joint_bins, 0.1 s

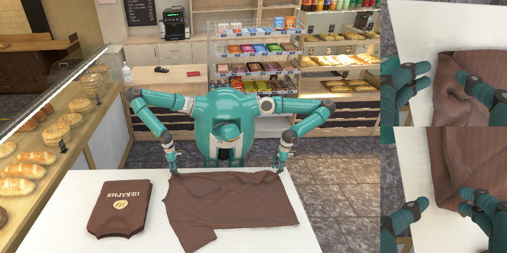R joints -47 124 30 137 93 -43 55, 253 -302 895, 2 15 -99, 100 -1 2, 39, tips 0 -29 145, 12 28 147, -12 28 147. L joints 35 93 -42 142 -96 69 60, 256 284 893, 0 -14 -99, 100 0 0, 33, tips 0 25 144, 12 -25 146, -12 -25 145. Torso joints 485. Base. Camera 1369 -116 1910, -84 -6 -54, -4 100 -5

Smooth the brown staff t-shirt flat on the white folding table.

124 133 128 127 124 134 132 86 128 128 128 128 128 128 128 128 128 126 126 126 127 124 128 128 79 128 128 128 128 128 128 128 128 128 128 128 128 128
